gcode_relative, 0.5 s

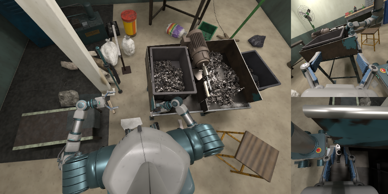R 288 -128 689, 4 69 -73, 100 -5 1, 26. L 384 118 868, 0 -100 -7, -92 3 -38, 96. Base. Camera 94 -12 1569, 35 -8 -93, -22 -97 0

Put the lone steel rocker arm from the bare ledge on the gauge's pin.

T1 G91 G1 X0.1 Y0.1 Z-2.8 A0.0 B0.0 C0.0 S16.0
